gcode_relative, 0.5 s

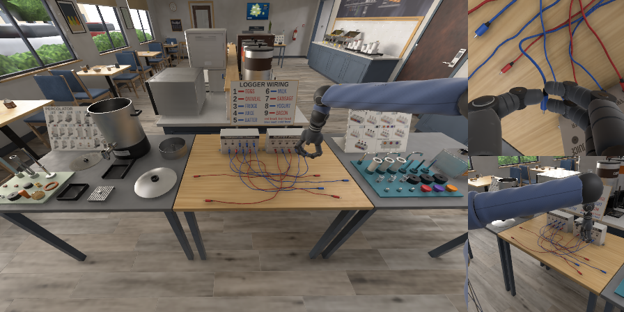R 881 -423 98, 4 -3 -100, 63 77 0, 2, tips 0 -16 159, 15 7 160, -15 11 161. Base. Camera 143 -7 711, 77 0 -64, 0 -100 0

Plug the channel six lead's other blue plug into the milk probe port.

G91 G1 X32.1 Y118.5 Z4.2 A-0.5 B-0.3 C35.1 S0.0
M100 (thumb) 0.0 2.2 -1.7
M100 (index) 0.0 -2.3 -0.8
M100 (middle) 0.0 -2.0 -0.8
